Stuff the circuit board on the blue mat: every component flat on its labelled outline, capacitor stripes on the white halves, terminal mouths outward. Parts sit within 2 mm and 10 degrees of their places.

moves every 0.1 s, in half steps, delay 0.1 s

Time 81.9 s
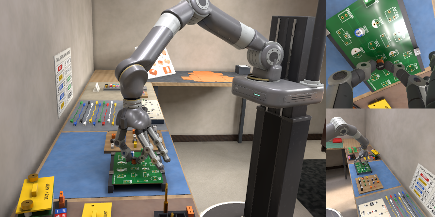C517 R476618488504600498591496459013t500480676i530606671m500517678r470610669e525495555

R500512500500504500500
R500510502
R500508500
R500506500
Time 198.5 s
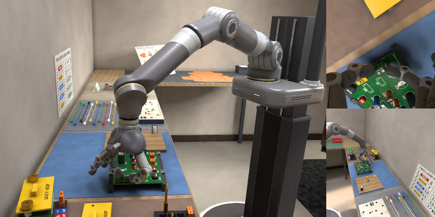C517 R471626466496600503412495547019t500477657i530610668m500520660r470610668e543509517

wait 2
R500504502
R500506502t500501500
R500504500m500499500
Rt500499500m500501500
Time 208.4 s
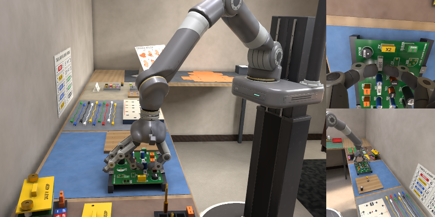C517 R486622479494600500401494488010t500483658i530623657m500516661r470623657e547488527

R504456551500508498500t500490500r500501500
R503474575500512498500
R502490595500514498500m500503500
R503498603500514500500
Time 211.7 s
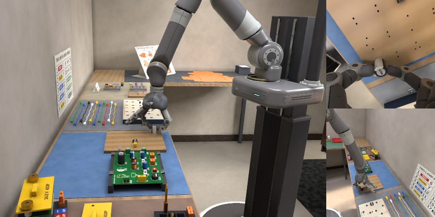C517 R490628584496600502408496540021t500477658i530625657m500521660r470625657e538471577

Ri500494506m500497498r500494505
R500492500t500502499i500492507m500496499r500493506
R500482500i500493506r500492506
R502460498i500495504r500492506
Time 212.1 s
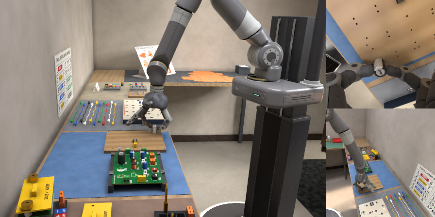C517 R490626584496600502408496540021t500476658i530619663m500520660r470619662e539470577

R500440496t500503499
R496430482i500498502r500493504
R489432461
R482446434m500496499r500495503
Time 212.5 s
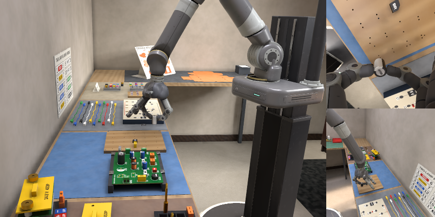C517 R490613581496600502408496540021t500476658i530615665m500520660r470610668e547463576

R476466414
R475484401
R473496397
R473500397m500496498r500499501
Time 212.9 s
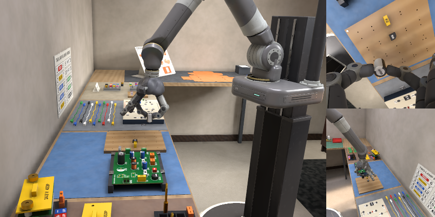C517 R484607561496600502408496540020t500476658i530612668m500520660r470607670e551462567

R475500397
R473500395
R473500397
R475500399
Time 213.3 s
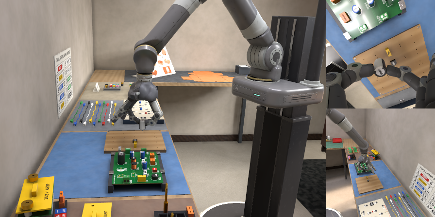C517 R478607538497600502408496540020t500476658i530612668m500520660r470606671e549467555

R475500399
R473500397498498500500
R473500397
R473500397
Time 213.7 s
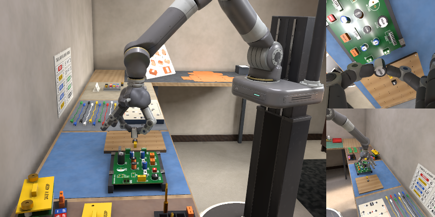C517 R472607515497600502408497539020t500476658i530612668m500520660r470606671e546475544

R475502399
R476512404
R477526416
R483540440
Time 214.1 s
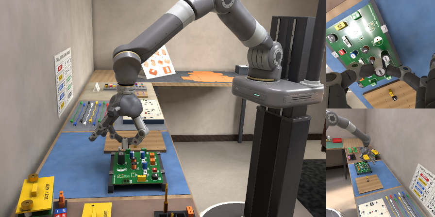C517 R466609491498600502408497539020t500476658i530612668m500520660r470606671e542490531

R489548465
R495538486
R498522498
R500508502
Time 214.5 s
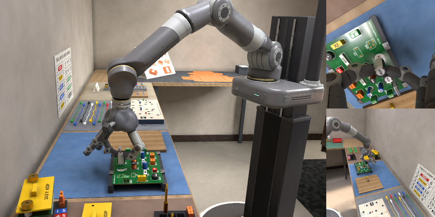C517 R464618486497600502408497539020t500476658i530612668m500520660r470606671e539497528

hold
hold
hold
R500504500
R500510500
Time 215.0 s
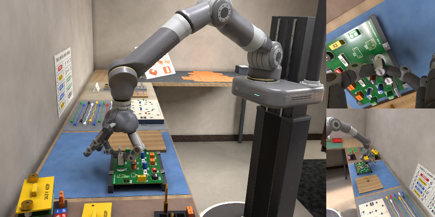C517 R464618486497600502408497539020t500476658i530612668m500520660r470606671e539497528

R500512500
R498512500
R498510500
R500508500
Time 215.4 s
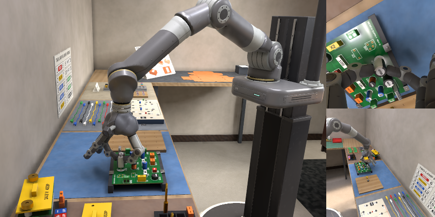C517 R464621486497600502408497539020t500476658i530612668m500520660r470606671e539499528

R500506500
R502506500
hold
hold
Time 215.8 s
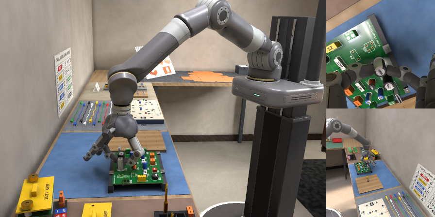C517 R464622486497600502408497539020t500476658i530612668m500520660r470606671e538500527

hold
R500502500
R500506500t500502499i500501499m500497498
R500506502t500501500i500501500m500499500
Rt500499500m500501500
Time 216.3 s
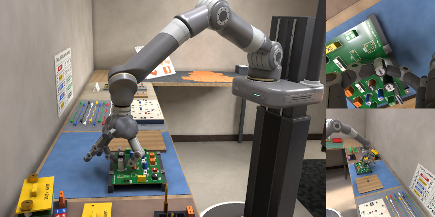C517 R464623486497600502408497539020t500476658i530612668m500520660r470606671e538500527

Rt500498500i500501499m500502500
Rt500496500m500503500
Ri500498502m500503500
hold
